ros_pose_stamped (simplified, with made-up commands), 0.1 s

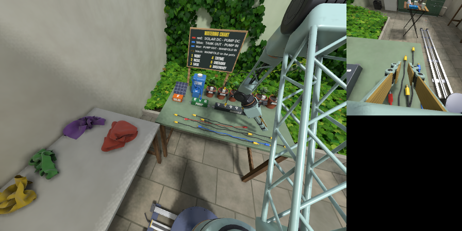R 770 -238 99, -4 -71 -70, -100 6 0, 26. Base. Camera 56 235 782, 65 22 -73, 31 -95 0
pose: {position: {x: 0.7703, y: -0.2378, z: 0.0993}, orientation: {x: 0.632, y: -0.672, z: 0.264, w: 0.280}}
gripper: {position: 0.0265}
base: {forward: 0.0000, left: 0.0000, turn_left: 0.000}

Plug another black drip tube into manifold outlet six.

pose: {position: {x: 0.7686, y: -0.2531, z: 0.0897}, orientation: {x: 0.628, y: -0.668, z: 0.274, w: 0.291}}
base: {forward: 0.0001, left: -0.0002, turn_left: 0.000}
